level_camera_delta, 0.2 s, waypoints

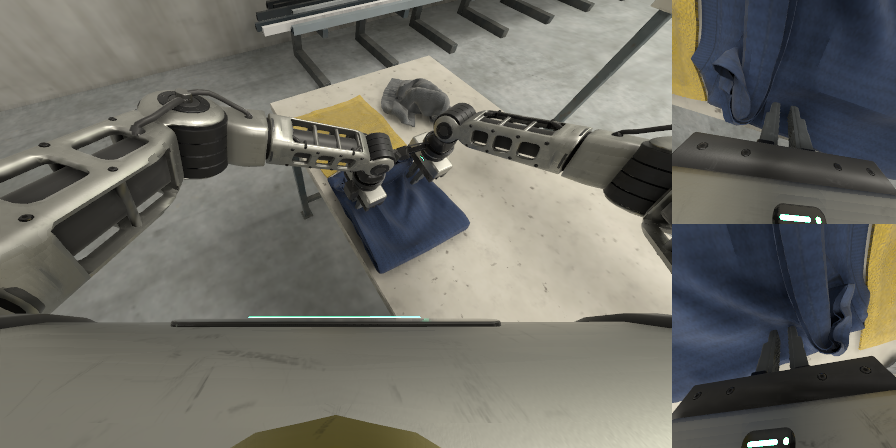R 222 510 424, -8 98 16, -45 -18 88, 13. L 58 509 340, -8 98 17, 45 18 -87, 13. Base. Head 0 62. Camera 1337, 0 88 47, 100 0 0

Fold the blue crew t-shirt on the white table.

R490501518499500499500 L490501519499500500500 B500500500
